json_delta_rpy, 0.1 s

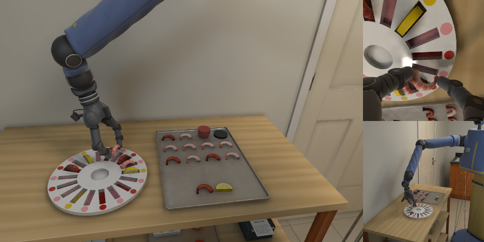R 859 -136 55, -28 -5 -96, 31 -95 -4, 86, tips 0 -28 176, 15 126 155, -15 35 179. Base. Camera 343 381 567, 37 -79 -49, -89 -45 3

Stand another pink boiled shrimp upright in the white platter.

{"arm": {"position": {"x": -0.7, "y": -0.5, "z": -3.9}, "grip": 0.47}}
